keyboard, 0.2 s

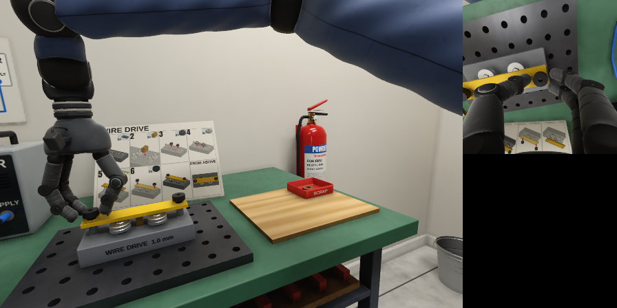R -294 168 418, 0 100 0, -99 0 -10, 34, tips 0 -28 176, 15 28 178, -15 27 178. Base. Camera 266, -1 18 98, 100 6 0

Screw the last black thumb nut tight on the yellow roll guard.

> w1 q21 z3 thumb 0 1 1
